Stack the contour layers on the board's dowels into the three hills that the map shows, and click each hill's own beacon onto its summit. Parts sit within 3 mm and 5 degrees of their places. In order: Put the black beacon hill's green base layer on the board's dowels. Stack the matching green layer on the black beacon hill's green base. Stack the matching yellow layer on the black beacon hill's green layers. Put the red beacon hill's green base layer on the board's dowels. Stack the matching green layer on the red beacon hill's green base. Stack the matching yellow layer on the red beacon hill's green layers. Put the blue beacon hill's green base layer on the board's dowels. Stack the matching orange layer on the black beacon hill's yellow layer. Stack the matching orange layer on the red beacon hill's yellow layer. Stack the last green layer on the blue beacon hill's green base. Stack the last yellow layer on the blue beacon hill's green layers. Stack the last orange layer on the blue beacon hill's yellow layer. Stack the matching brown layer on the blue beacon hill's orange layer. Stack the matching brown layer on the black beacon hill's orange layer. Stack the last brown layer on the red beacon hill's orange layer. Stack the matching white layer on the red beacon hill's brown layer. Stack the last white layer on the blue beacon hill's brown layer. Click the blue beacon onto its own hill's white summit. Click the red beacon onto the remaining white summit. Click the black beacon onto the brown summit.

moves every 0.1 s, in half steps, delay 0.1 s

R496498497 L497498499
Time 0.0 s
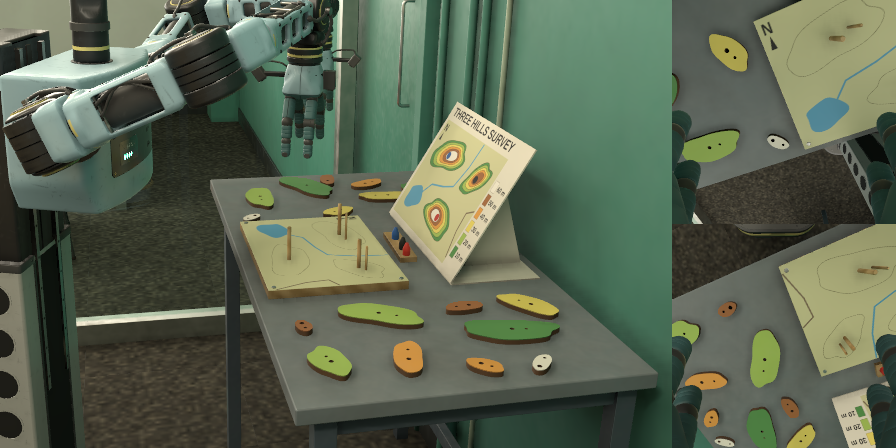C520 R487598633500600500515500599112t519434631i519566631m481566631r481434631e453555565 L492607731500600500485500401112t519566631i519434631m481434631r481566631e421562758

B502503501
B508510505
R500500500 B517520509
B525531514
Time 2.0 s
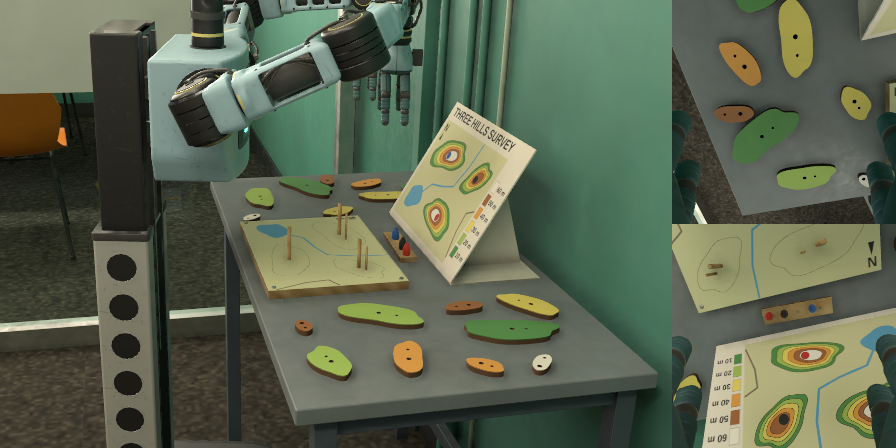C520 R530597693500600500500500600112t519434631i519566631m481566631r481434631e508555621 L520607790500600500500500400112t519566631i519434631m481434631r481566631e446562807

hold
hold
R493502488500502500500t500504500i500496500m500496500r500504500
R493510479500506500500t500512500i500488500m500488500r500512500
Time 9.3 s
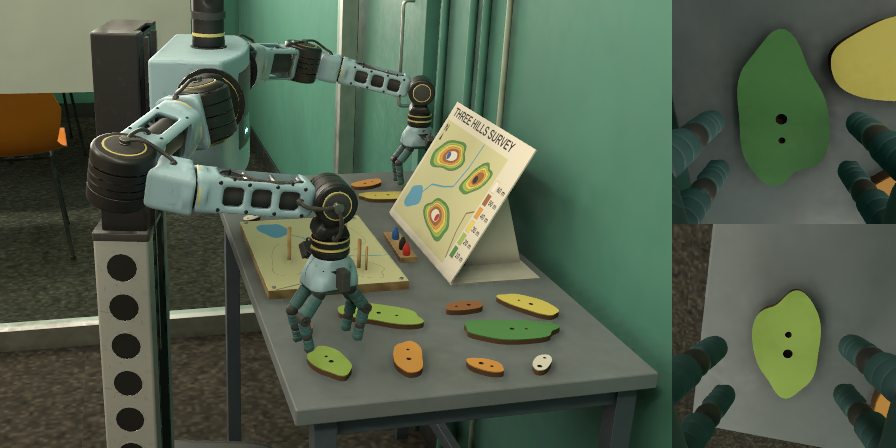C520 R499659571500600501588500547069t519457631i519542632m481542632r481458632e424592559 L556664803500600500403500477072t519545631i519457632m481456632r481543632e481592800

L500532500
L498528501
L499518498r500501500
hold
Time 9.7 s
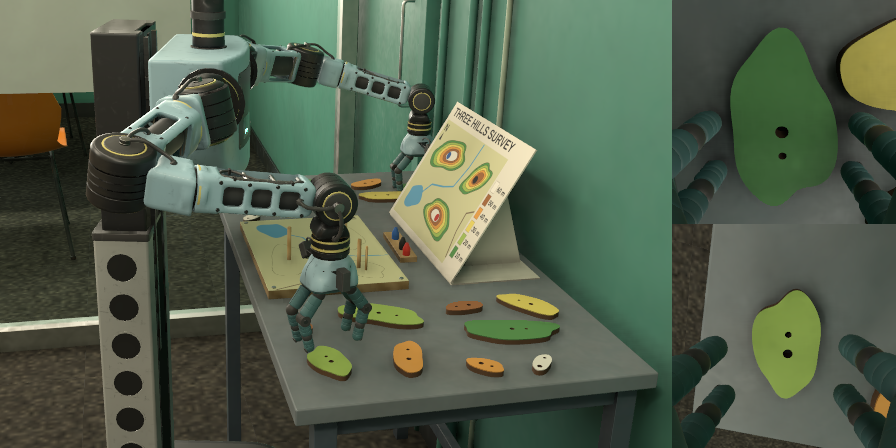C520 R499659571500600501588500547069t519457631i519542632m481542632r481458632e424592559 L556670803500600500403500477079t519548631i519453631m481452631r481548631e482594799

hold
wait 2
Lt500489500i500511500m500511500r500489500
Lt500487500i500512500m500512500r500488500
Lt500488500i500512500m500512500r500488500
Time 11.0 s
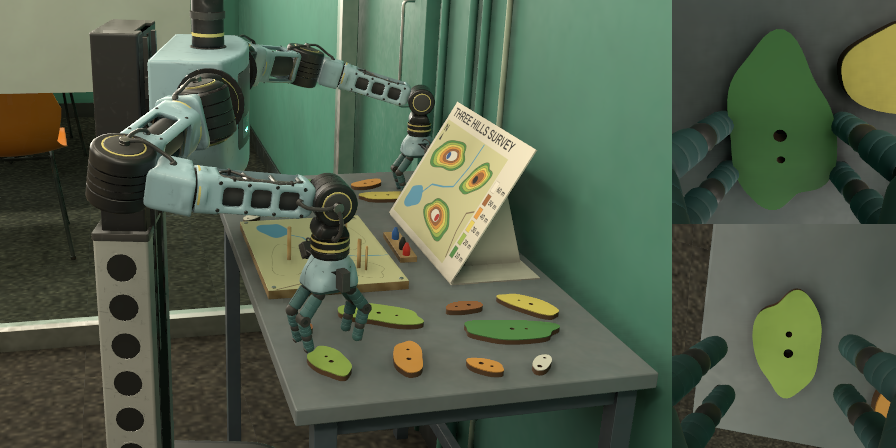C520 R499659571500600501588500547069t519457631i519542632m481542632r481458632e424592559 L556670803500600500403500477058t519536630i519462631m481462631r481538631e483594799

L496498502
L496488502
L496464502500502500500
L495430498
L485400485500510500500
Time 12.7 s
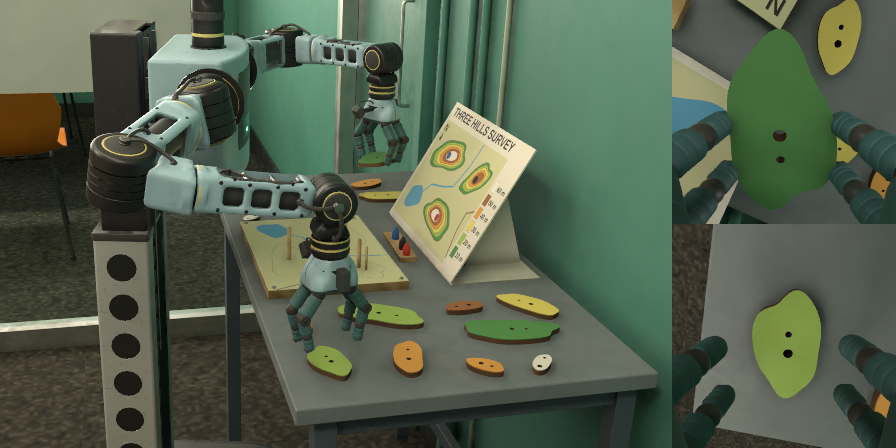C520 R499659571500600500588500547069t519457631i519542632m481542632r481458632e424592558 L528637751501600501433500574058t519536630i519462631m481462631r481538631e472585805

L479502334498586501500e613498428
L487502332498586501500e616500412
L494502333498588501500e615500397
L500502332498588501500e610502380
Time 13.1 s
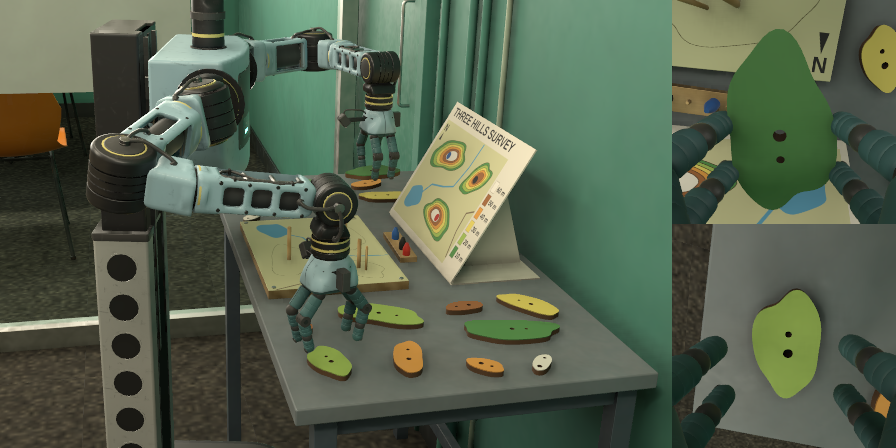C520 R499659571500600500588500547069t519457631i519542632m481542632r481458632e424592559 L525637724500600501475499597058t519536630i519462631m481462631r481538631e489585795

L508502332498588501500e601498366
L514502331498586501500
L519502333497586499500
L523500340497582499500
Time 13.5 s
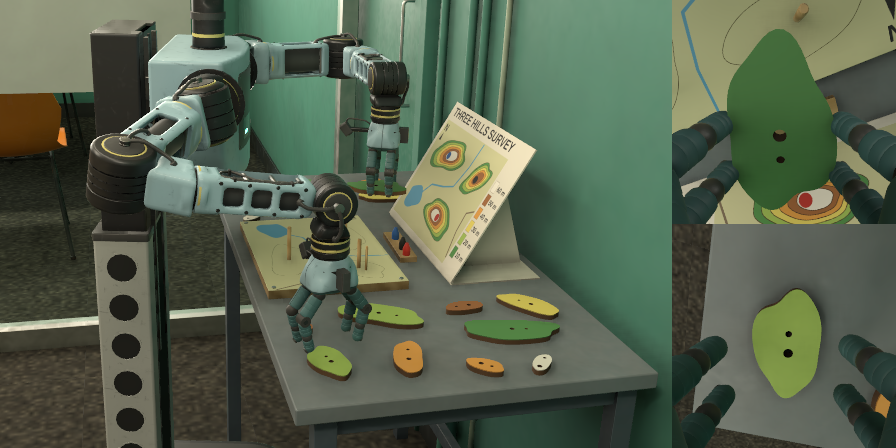C520 R499659571500600500588500547069t519457631i519542632m481542632r481458632e424592559 L527638698499600501523499597058t519536630i519462631m481462631r481538631e506585774

L524500355497576499500
L521500382497562499500
L513502418496544497500
L507500453496526497500
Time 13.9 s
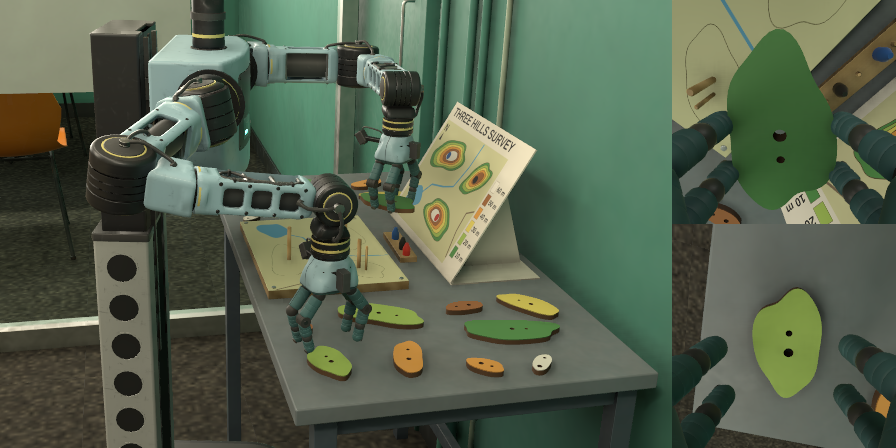C520 R499659571500600501588500547069t519457631i519542632m481542632r481458632e424592559 L531638675499600501559500581058t519536630i519462631m481462631r481538631e514585751

hold
hold
hold
L497500499
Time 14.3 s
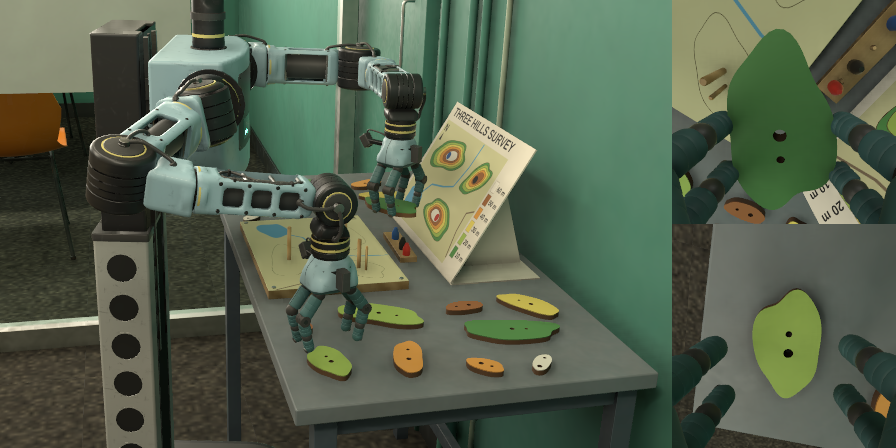C520 R499659571500600501588500547069t519457631i519542632m481542632r481458632e424592559 L532638671500600500565500576058t519536630i519462631m481462631r481538631e514586745

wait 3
L497498504
hold
L497498504
hold
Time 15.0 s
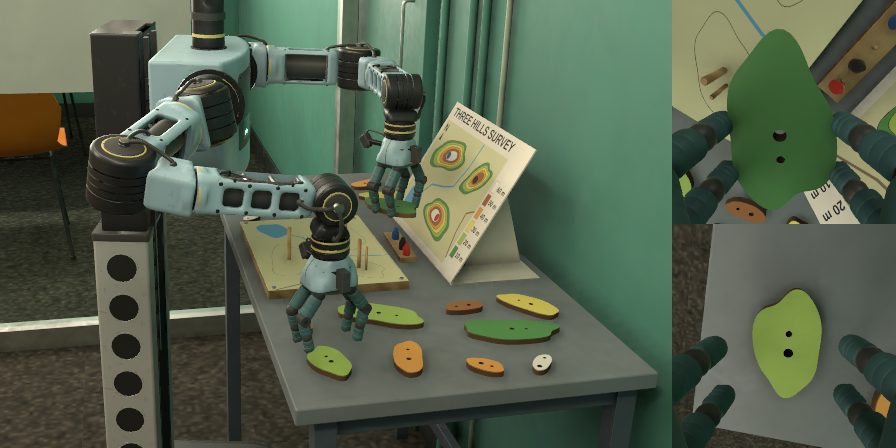C520 R499659571500600501588500547069t519457631i519542632m481542632r481458632e424592559 L532638671500600500565500576058t519536630i519462631m481462631r481538631e514586745

hold
L489502497
L478508489
L452520474
L430534458e501512463
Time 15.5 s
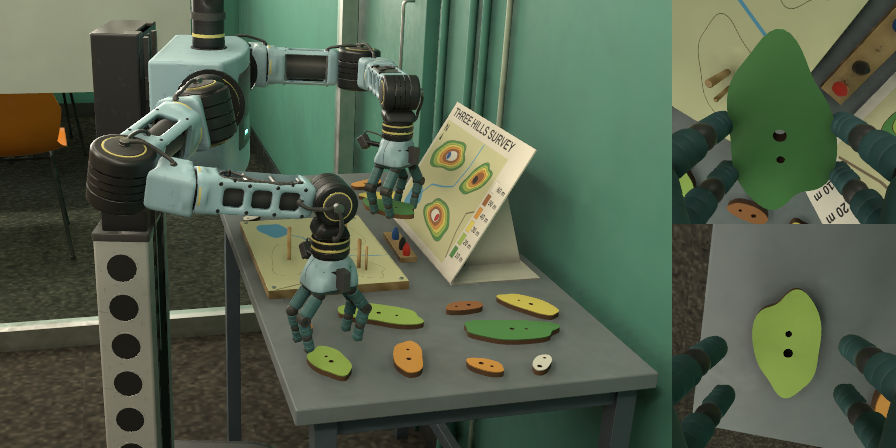C520 R499659571500600501588500547069t519457631i519542632m481542632r481458632e424592559 L530639670500600500565500576058t519536630i519462631m481462631r481538631e514586745

L423544453e500516457
L430546458
L452536474
L473524487
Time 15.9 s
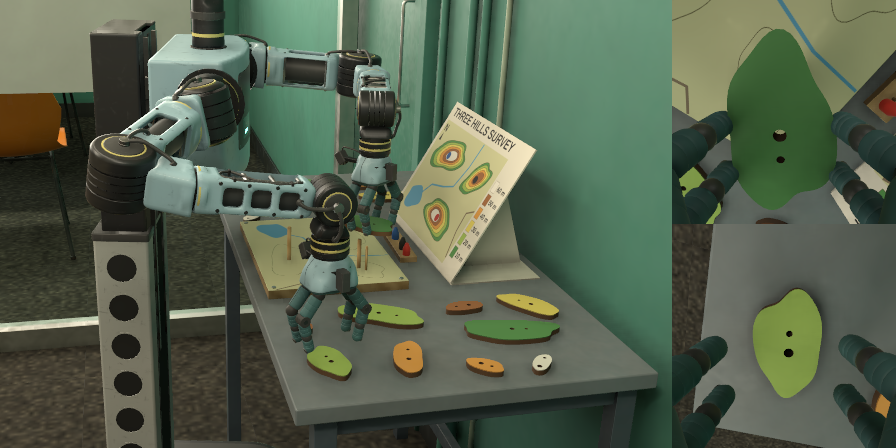C520 R499659571500600501588500547069t519457631i519542632m481542632r481458632e424591559 L519646662500600500565500576058t519536630i519462631m481462631r481538631e514588739

hold
hold
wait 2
L496502502t499471492i501546483m501545483r501457485
L498506501498502501500i501546483m501545483r501457485
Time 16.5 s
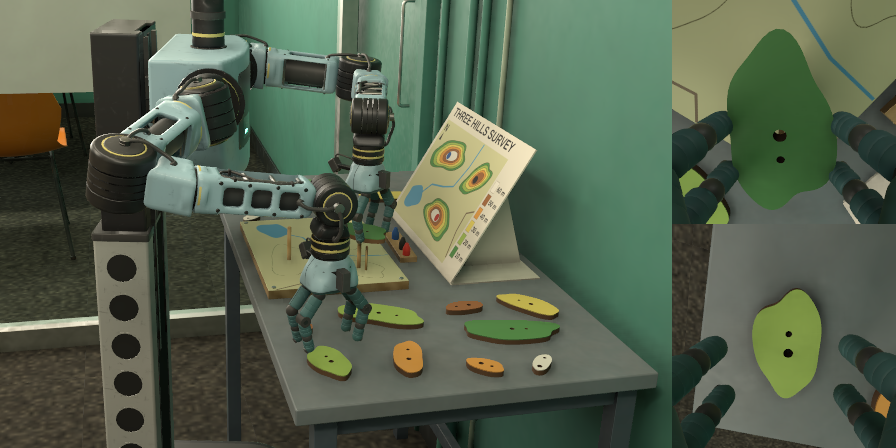C520 R499659571500600501588500547069t519457631i519542632m481542632r481458632e424591559 L517648661500600500565500576058t519536630i519462631m481462631r481538631e514590738

L499510503i501546483m501545483r501457485
L499510503i501546483m501545483r501457485
L497510504i501546483m501545483r501457485
L496510502i501546483m501545483r501457485
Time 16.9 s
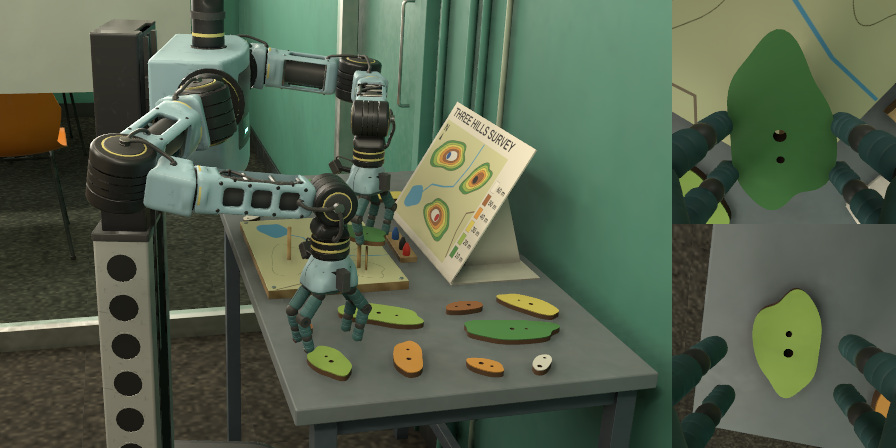C520 R499659571500600501588500547069t519457631i519542632m481542632r481458632e424591559 L517649661500600499566501575058t519536630i519462631m481462631r481538631e514591738

L496510502i501546483m501545483r501457485
L498508501i501546483m501545483r501457485
Li501546483m501545483r501457485
Li501546483m501545483r501457485
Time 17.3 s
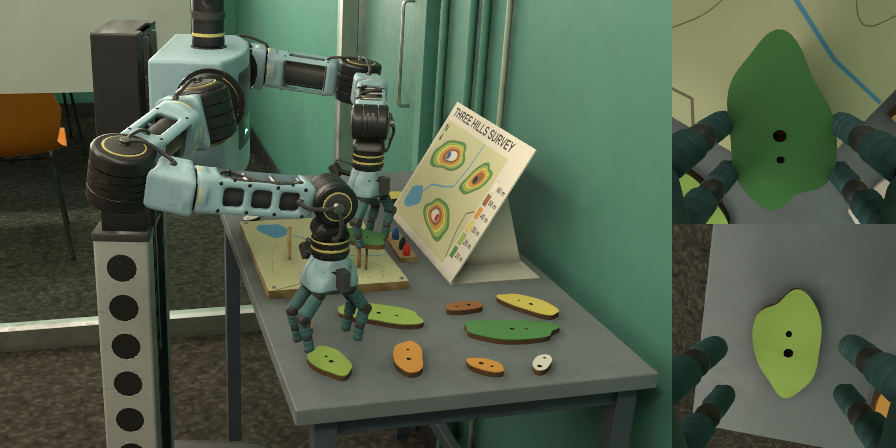C520 R499659571500600501588500547069t519457631i519542632m481542632r481458632e424591559 L517651661500600499566501575058t519536630i519462631m481462631r481538631e514592738

L499500503i501546483m501545483r501457485
Li501546483m501545483r501457485
Li501546483m501545483r501457485
Li501546483m501545483r501457485
L496504502i501546483m501545483r501457485
L496512502i501546483m501545483r501457485
L496522502i501546483m501545483r501457485
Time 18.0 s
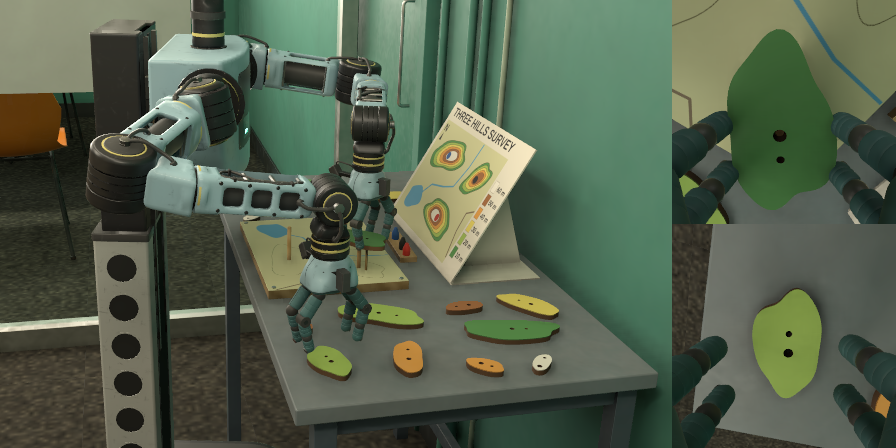C520 R499659571500600501588500547069t519457631i519542632m481542632r481458632e424591559 L517652661500600499566501575058t519536630i519462631m481462631r481538631e514592738

L498530501i501546483m501545483r501457485
L498536501i501546483m501545483r501457485
L499540503i501545483m501545483r501457485
L499542503i501545483m501545483r501457485
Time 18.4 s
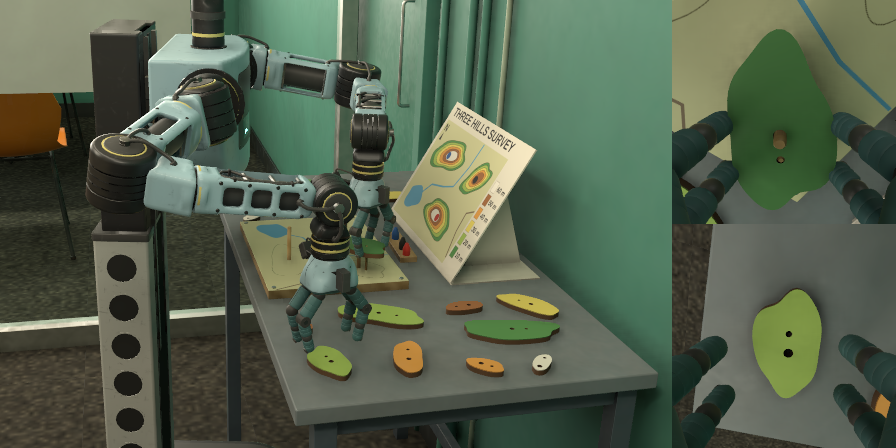C520 R499659571500600501588500547069t519457631i519542632m481542632r481458632e424591559 L517656661499600499566501575058t519536630i519462631m481462631r481538631e514594738

L496542502i501546483m501545483r501457485
L496538502i501546483m501545483r501457485
L498528501i501546483m501545483r501457485
L498518501i501546483m501545483r501457485
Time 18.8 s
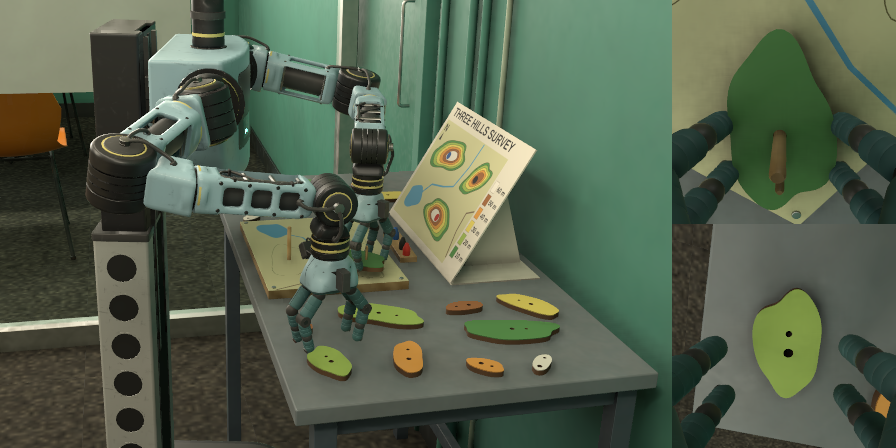C520 R499659571500600501588500547069t519457631i519542632m481542632r481458632e424591559 L517663661500600499566501575058t519536630i519462631m481462631r481538631e513597737

Li501545483m501545483r501457485
Li501545483m501545483r501457485
Li501546483m501545483r501457485
L499502503i501545483m501545483r501457485
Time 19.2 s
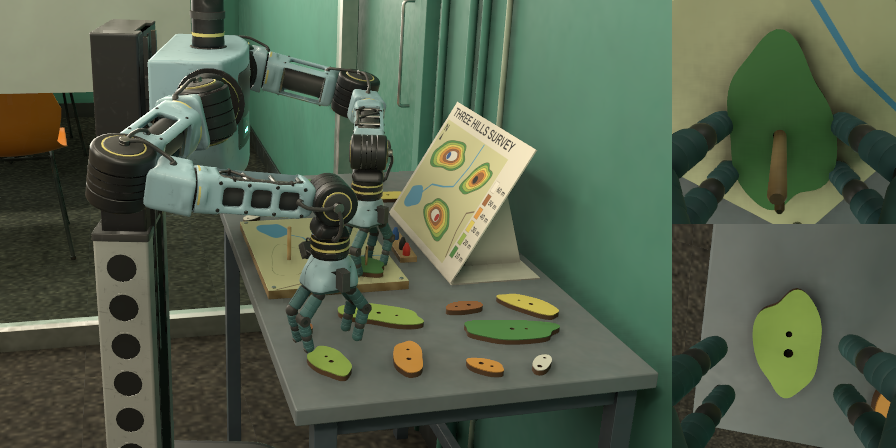C520 R499659571500600501588500547069t519457631i519542632m481542632r481458632e424591559 L517665661500600499566500575058t519536630i519462631m481462631r481538631e513598737

Li501545483m501545483r501457485
R499500503 Li501546483m501545483r501457485
R500514504 Li501546483m501545483r501457485
R501530506 Li501545483m501545483r501457485
R501546506 Li501545483m501545483r501457485
R500552504 Li501546483m501545483r501457485
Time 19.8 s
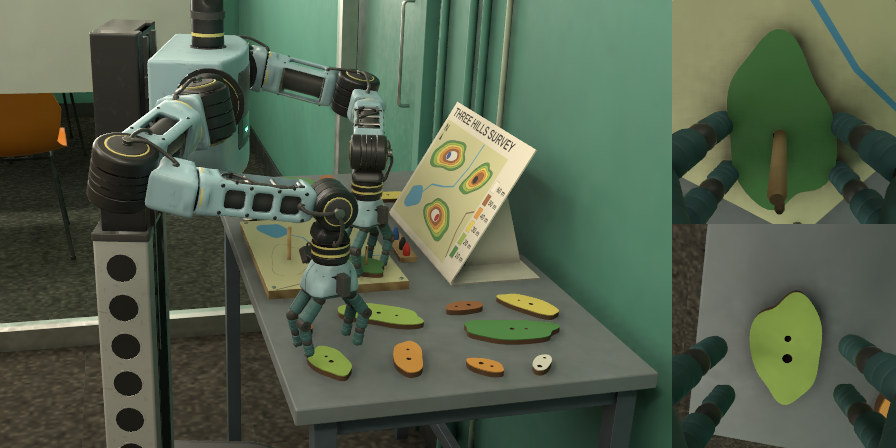C520 R499662571500600501588500547069t519457631i519542632m481542632r481458632e425591558 L517665661500600499566500575058t519536630i519461631m481462631r481538631e513598737

R499548503497500499500 Li501546483m501545483r501457485
R498536501 Li501545483m501545483r501457485
R498520501 Li501545483m501545483r501457485
Li501546483m501545483r501457485
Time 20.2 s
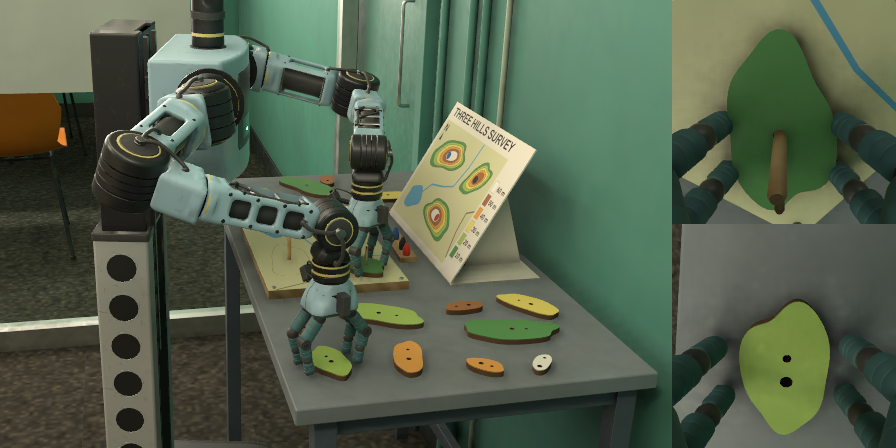C520 R499669572500600500588500547069t519457631i519542632m481542632r481458632e428590557 L517665661500600499566500575058t519536630i519461631m481462631r481538631e513598737

Li501546483m501545483r501457485
Rm500501499r500499499 Li501545483m501545483r502457485
R499504503i500501499 Li501545483m501545483r502457485
Li501546483m501545483r502457485
Li501546483m501545483r502457485
Rt500512500i500489500m500488500r500513500 Lt500485498i501525496m501524496r501477496
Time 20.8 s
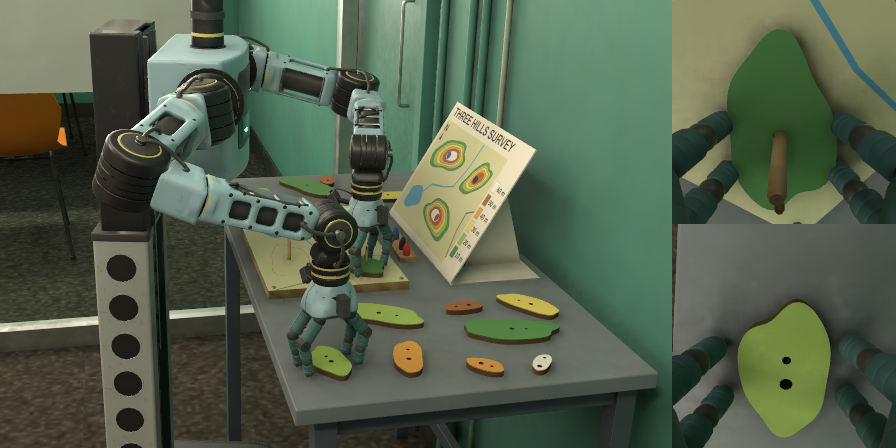C520 R499670572500600500588500547069t519457631i519542631m481543631r481457631e428590557 L517665661500600499566500575058t519536630i519461631m481462631r481538631e513598737

Ri500487500m500487500 Lt500499500i500500499m500499500r500499500
Rt500512500m500487500r500513500 Lt500502500i500498500m500498500r500502500
Rt500512500i500488500m500488500r500512500 L498502501501500502500t500504500i500496500m500496500r500504500
R498498501t500505499i500492499m500493499r500508499 L498500501t500511500i500492500m500492500r500510500
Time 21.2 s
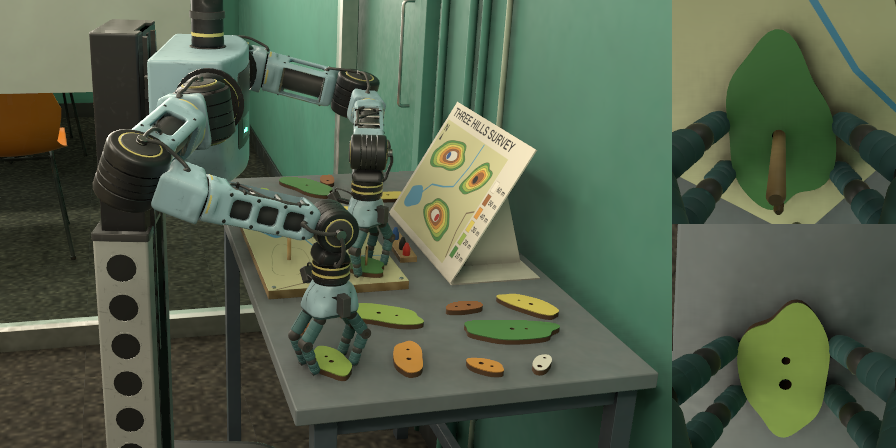C520 R499670572500600500588500547054t519465631i519535631m481534631r481467631e428590557 L517665661500600499566500575062t519537630i519459631m481459631r481539631e513598737

R498486501t500516497i500475494m500476494r500524494 Lt500512500i500492500m500492500r500510500
R499462503500498500500t500526492i500459485m500460485r500539485 L498494501t500511500i500496500r500510500
R498426505500496500500t500529490i500455481m500457481r500542481e479508507 L499482503t500503500m500498500r500508500
R501400520500484500500i500456481 L497456504t500499500i500501500m500501500r500503500
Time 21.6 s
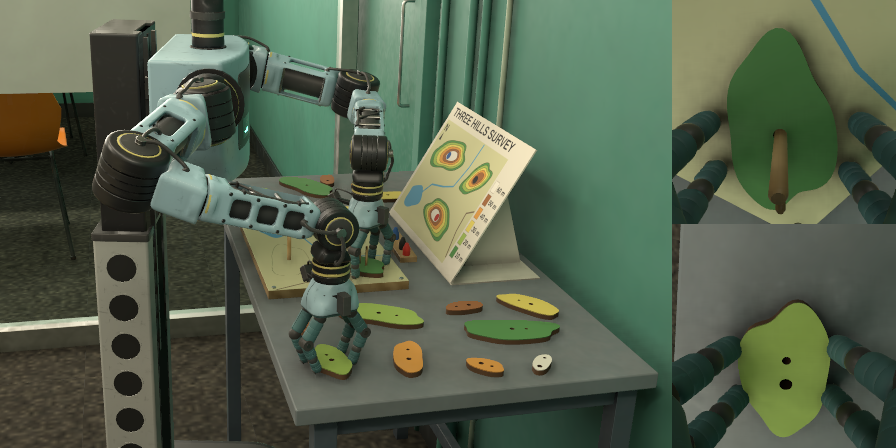C520 R499668572500600500588500547050t519467631i519533631m481532631r481469631e428590557 L517665661499600500566500575081t519549630i519452631m481452631r481548631e513598737

R506384540500464500500 L497426504t500497500r500498500e507460501
R513380566500438500500 L496400502
R520382592500412500500 L499386503r500497500
R525398609500394500500 L498388510
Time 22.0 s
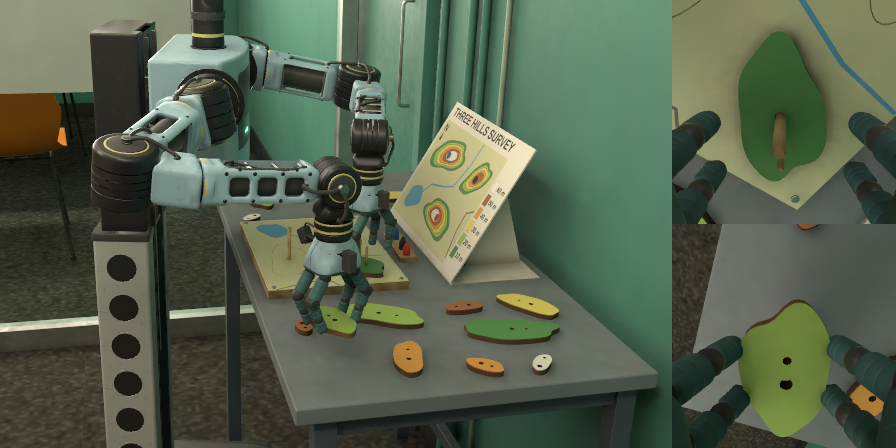C520 R500651576501600500580500561049t519468630i519533631m481532631r481470631e426591558 L517656661499600500566501575079t519548630i519452631m481452631r481549631e514593738

R526426620501384502500 L497402524
R528456624501380502500 L497426554
R529478625501378502500 L496456590
R530492627500378500500 L495480625
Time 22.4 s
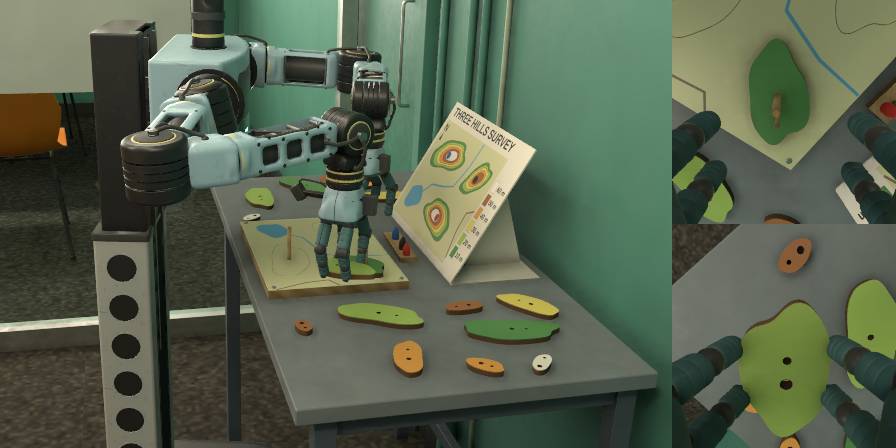C520 R505637594500600500531500595049t519468630i519533631m481532631r481470631e439587555 L517639664500600499566501575079t519547631i519453631m481453631r481548631e514586741

R531498629502378499500 L494494649e475496639
R528500628502378499500e632464527 L492500663e461496651
R528500628503378501500e634462537 L492500668
R527500626502378499500e632462552 L491500668503498501500
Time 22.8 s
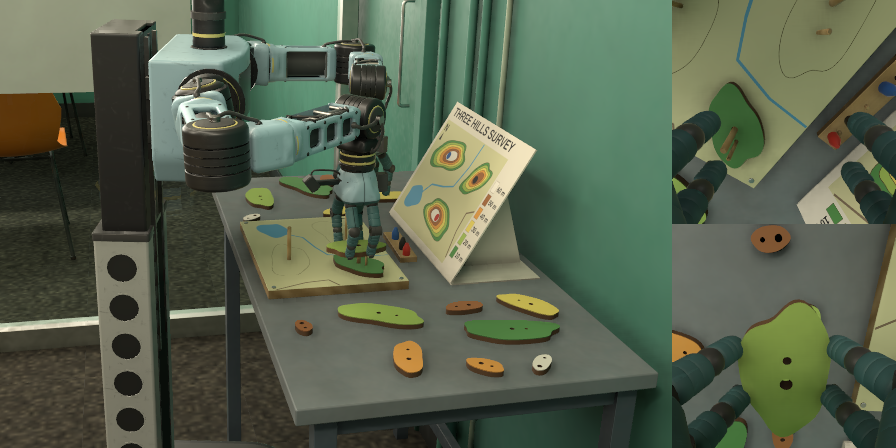C520 R510637614500600500464500593049t519468630i519533631m481532631r481470631e460582556 L517637686500600499566501575079t519547631i519453631m481453631r481548631e511585762

R526500625500378500500 L491500668
R524502625502378499500 L492502670
R525500627502378499500 L492502670
R523502628502378499500e609484593 L492502670
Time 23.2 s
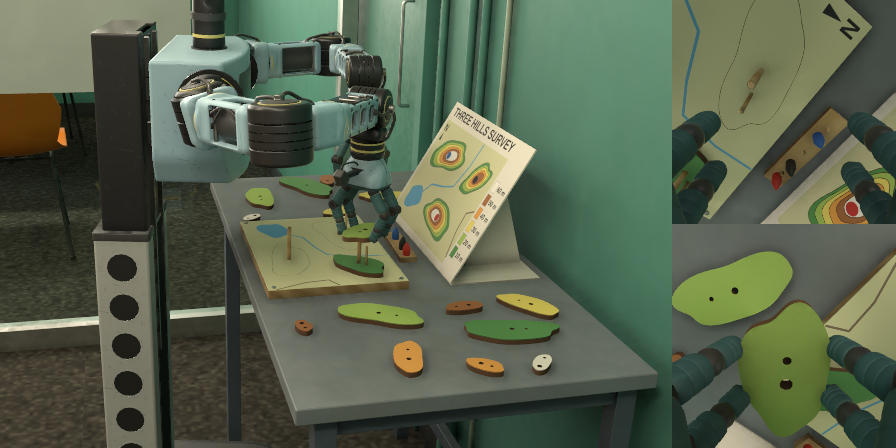C520 R515637634500600499413500550049t519468630i519533631m481532631r481470631e482577566 L516636712500600499566501575079t519547631i519453631m481453631r481548631e497586787

R519502628502378499500e600486601 L492500668
R516502627502378499500e589490607 L492500668
R514502627502378499500e578500608 L492500668
R511500621502384499500e566502605 L491500668
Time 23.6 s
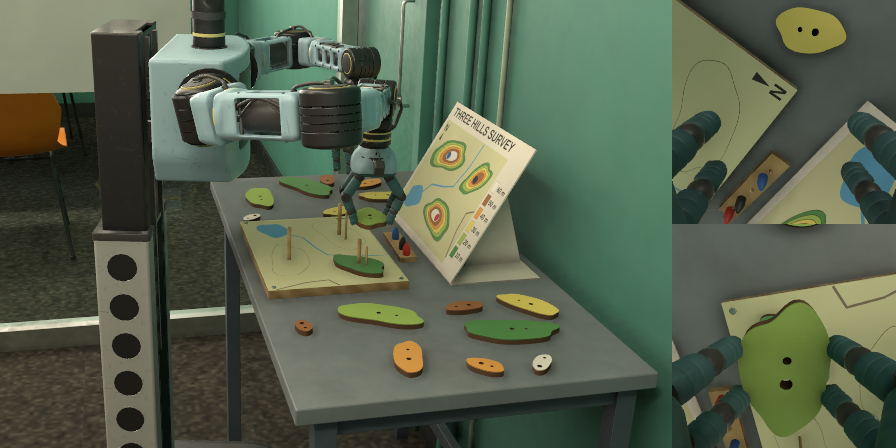C520 R519638654499600499401499484049t519468630i519533631m481532631r481470631e499574581 L515637740500600499566501575079t519547631i519453631m481453631r481548631e474585804

R508500612502394499500e553502603 L491500668
R504502588502414499500 L490500660
R501500561504440498500 L492500645
R499500532504466498500 L492500616
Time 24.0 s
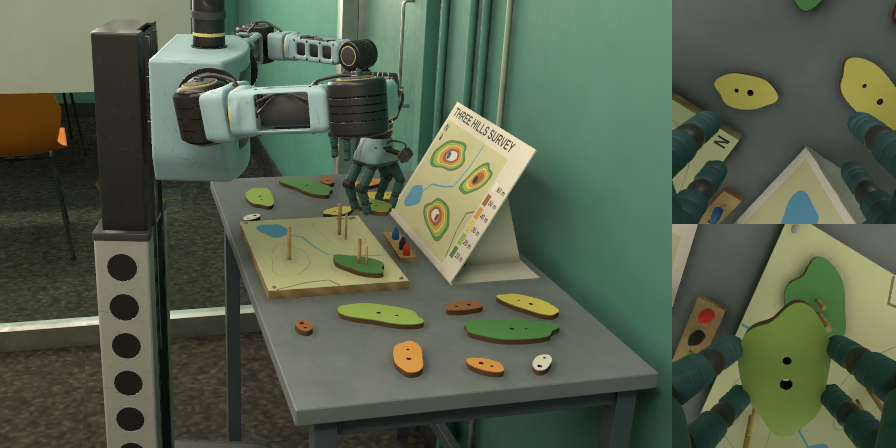C520 R521638673499600499428499431049t519468630i519533631m481532631r481470631e509574598 L515637767500600499566501575079t519547631i519453631m481453631r481548631e451584810

L495498580
R499500503502494499500 L497498545
hold
L498500508
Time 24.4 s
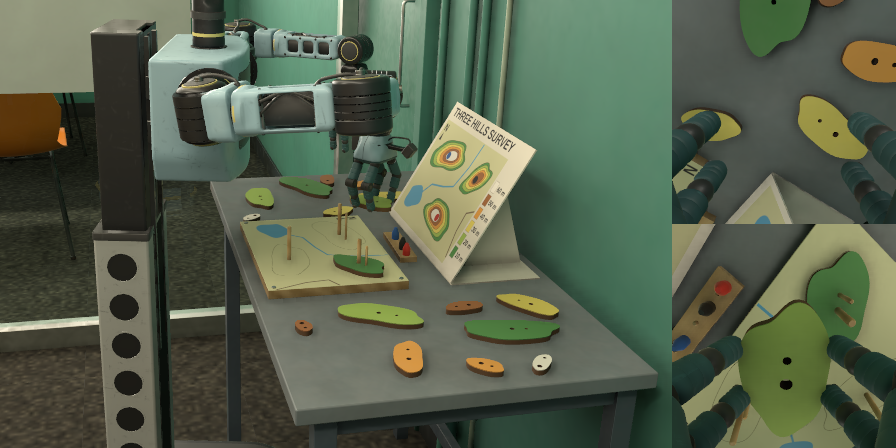C520 R521638677500600500439500421049t519468630i519533631m481532631r481470631e510575602 L514637782500600499566501575079t519547631i519453631m481453631r481548631e443583810

hold
hold
Rt499527492r501541481
hold
hold
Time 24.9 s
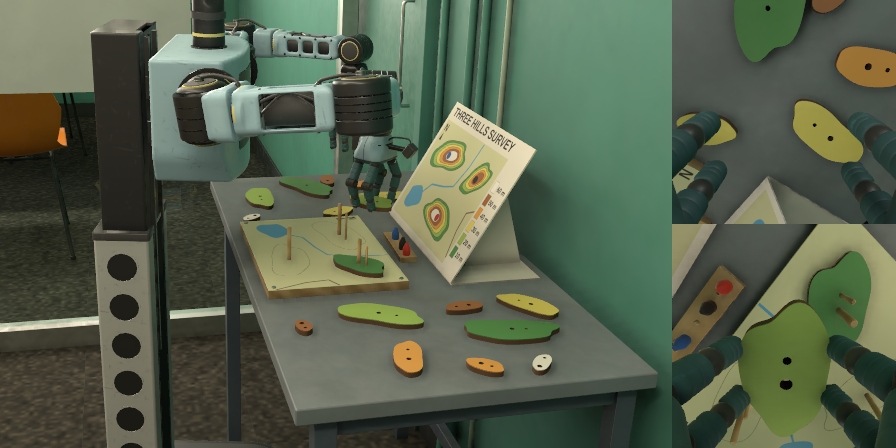C520 R521638677500600500439500421049t519468630i519533631m481532631r481470631e510575602 L514637783499600500565501576079t519547631i519453631m481453631r481548631e442583810

L497498495
R498498496 L499498494
L499498494
hold
hold
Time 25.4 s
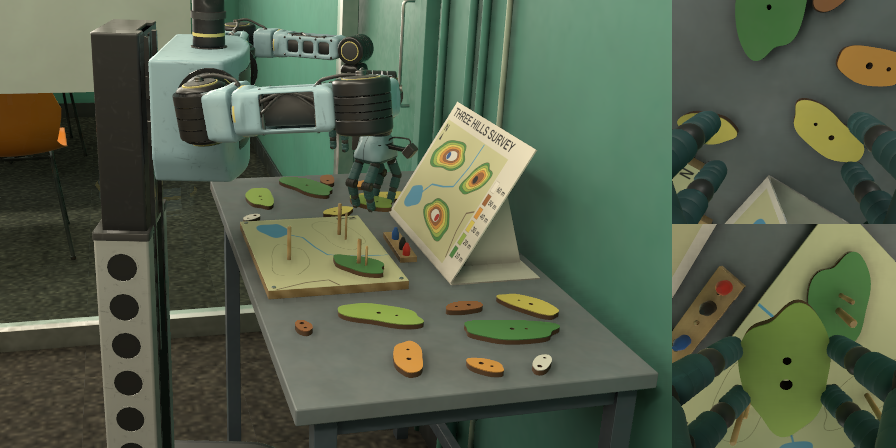C520 R521638677500600500439500421049t519468630i519533631m481532631r481470631e510575602 L514637783499600500565501576079t519547631i519453631m481453631r481548631e443583810

hold
R494504489
R489510476
R481522447
R473534424
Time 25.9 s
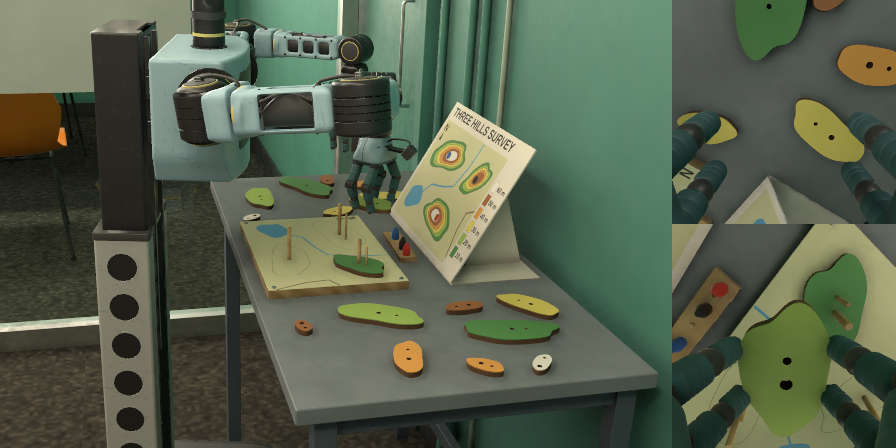C520 R521639675500600500439500421049t519468630i519533631m481532631r481470631e510575600 L514637783499600500565501576079t519547631i519453631m481453631r481548631e443583810

R472544418
R475546427
R483538452
R489524476
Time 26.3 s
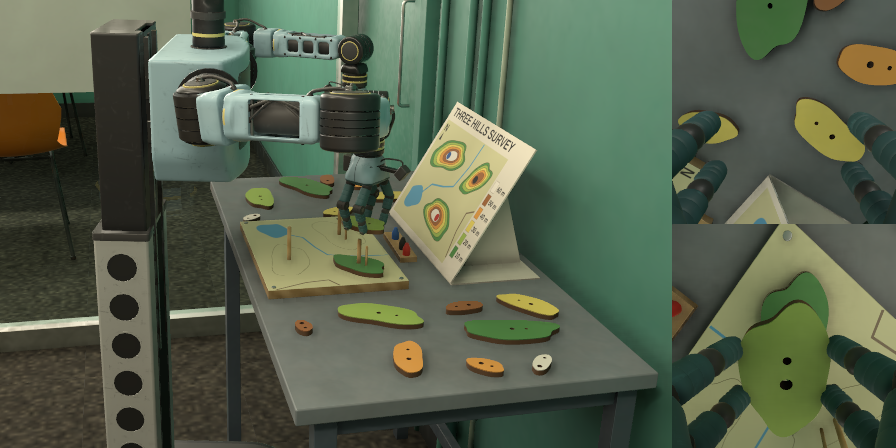C520 R517646663500600501439501421049t519468630i519533631m481532631r481470631e505578589 L514637783499600500565500576079t519547631i519453631m481453631r481548631e443583810

R495512491
hold
hold
hold
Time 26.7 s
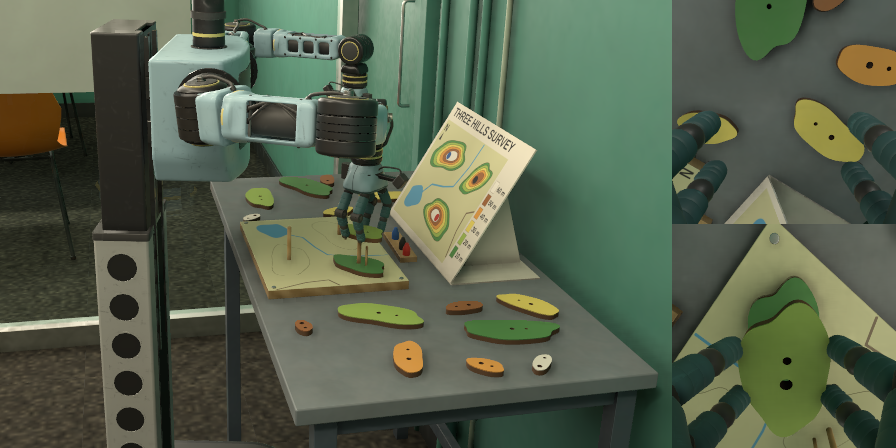C520 R516648661500600500439500421049t519468630i519533631m481532631r481470631e503580587 L514637783499600500565501576079t519547631i519453631m481453631r481548631e443583810

R499502498
R499504498499498503500
R499508498
R499508498
R499510498501500502500
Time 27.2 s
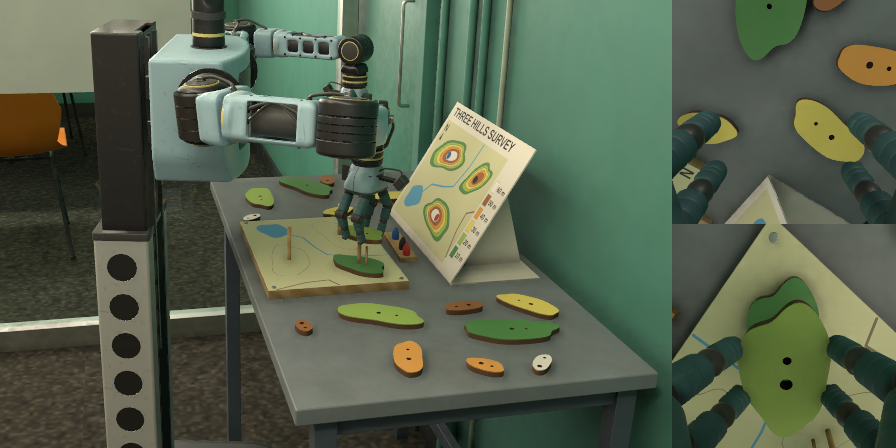C520 R516649661499600500439499420049t519468630i519533631m481532631r481470631e504580587 L514637783499600500565501576079t519547631i519453631m481453631r481548631e443583810

R499510498e501498502
R497510499
R497508499
R497506499
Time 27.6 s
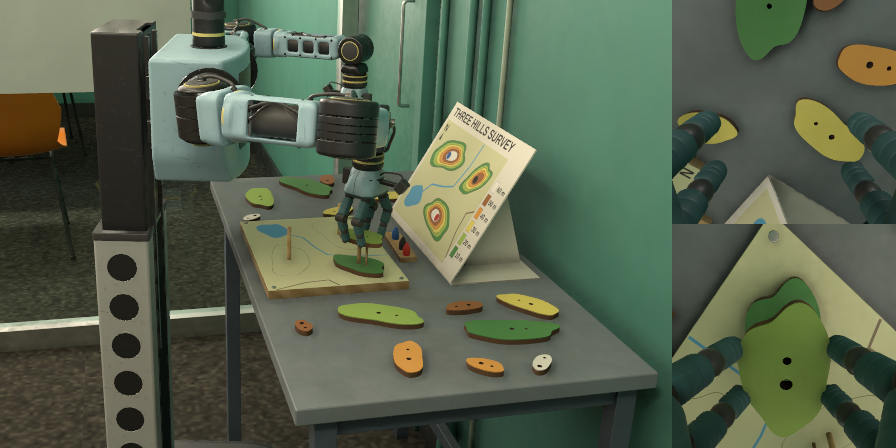C520 R516651661498600500439499420049t519468630i519533631m481532631r481470631e504581587 L514637783499600500565501576079t519547631i519453631m481453631r481548631e443583810

hold
hold
hold
R498508496
R498516496
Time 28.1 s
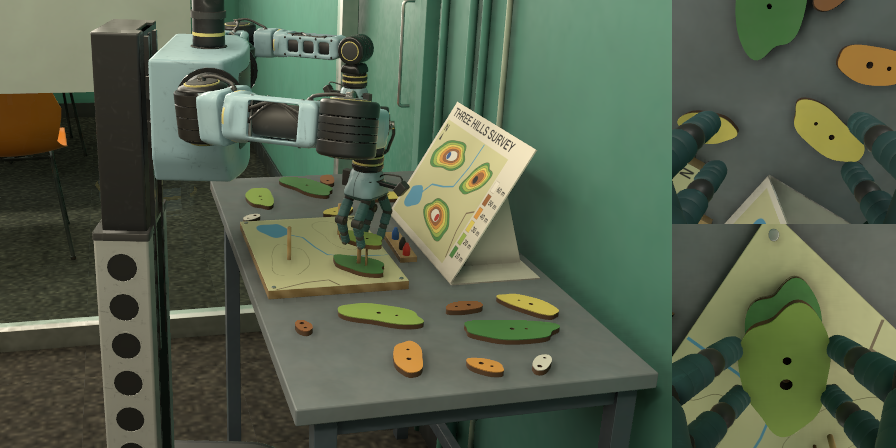C520 R516651661498600500439499420049t519468630i519533631m481532631r481470631e504581588 L514637783499600500565501576079t519547631i519453631m481453631r481548631e443583810

R498526496
R499530498
R497532499
R497532499
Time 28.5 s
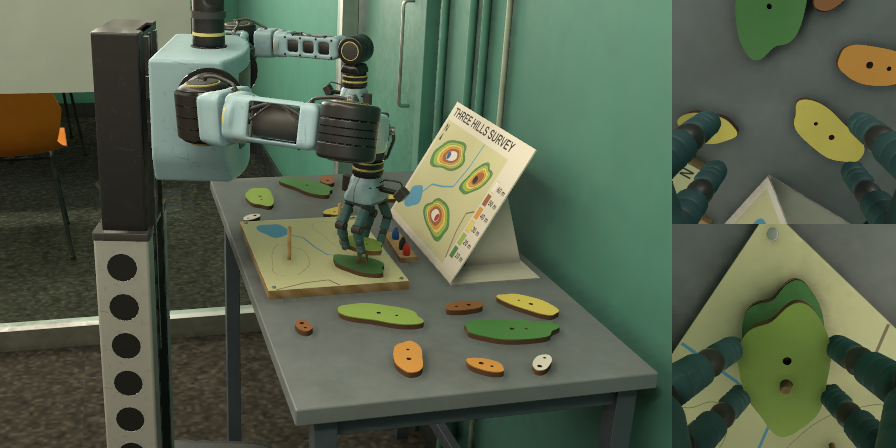C520 R516655661498600500439499420049t518468630i519533631m481532631r481470631e504582588 L514637783499600500565501576079t519547631i519453631m481453631r481548631e443583810

R498532496
R498532496
R498526496
R497518499
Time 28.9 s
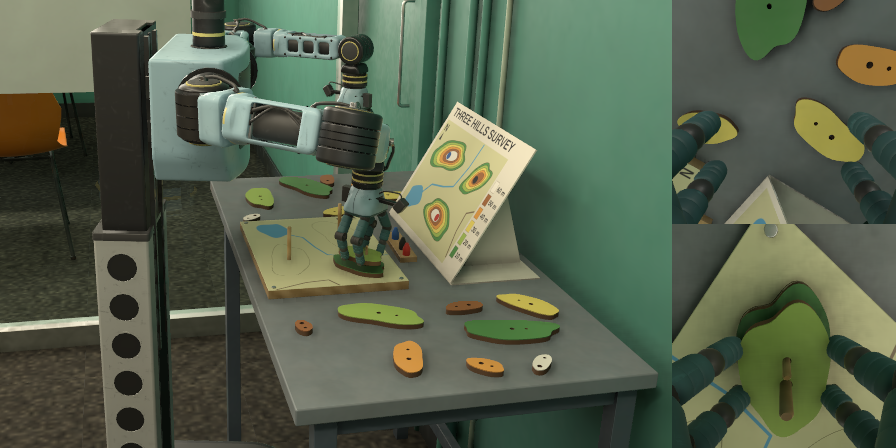C520 R516660661498600500439499420049t518468630i519533631m481532631r481470631e505585588 L514637783499600500565501576079t519547631i519453631m481453631r481548631e443583810

R497510499
hold
hold
hold
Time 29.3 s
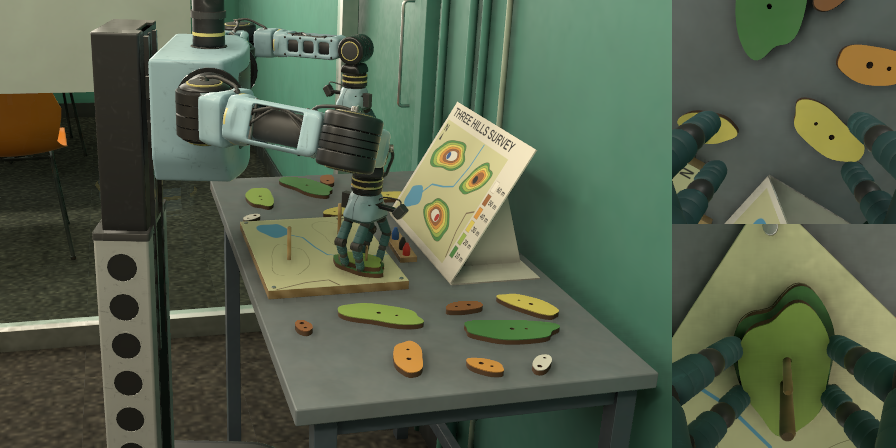C520 R516663661498600500439499420049t518468630i519533631m481532631r481470631e505586589 L514637783499600500565501576079t519547631i519453631m481453631r481548631e443583810

Rt500520495i501465488m501466488r501532488
R498500496499500498500t500507499i500487498m500488498r500512498
R498498496t500499500i500501500m500501500r500499500
R499496498501500497500t500497500i500503500m500503500r500497500
R497492499t500496500i500505500m500505500r500496500
